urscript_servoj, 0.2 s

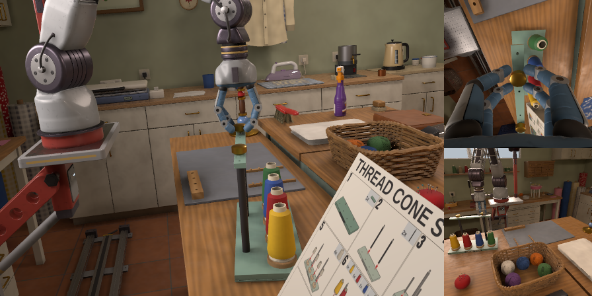R joints 27 25 117 -1 38 -15, 643 -220 249, 0 -1 -100, 98 -20 0, 19, tips 18 -18 146, 18 17 147, -18 17 146, -18 -17 146. Torso joints 523. Base. Camera 500 -1141 458, 10 96 -27, 99 -13 -8
servoj([0.4712, 0.4380, 2.0360, -0.0136, 0.6658, -0.2630])
rq_move(216)
set_thumb([0.018, -0.018, 0.146])
set_index([0.018, 0.017, 0.147])
set_middle([-0.018, 0.017, 0.146])
set_ring([-0.018, -0.017, 0.146])
set_torso([0.523])
set_base([0.000, 0.000, 0.0000])

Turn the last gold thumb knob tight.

servoj([0.4725, 0.4365, 2.0392, -0.0091, 0.6608, -0.8074])
set_thumb([0.018, -0.018, 0.147])
set_index([0.018, 0.018, 0.146])
set_ring([-0.018, -0.017, 0.147])
set_base([0.000, 0.000, 0.0001])
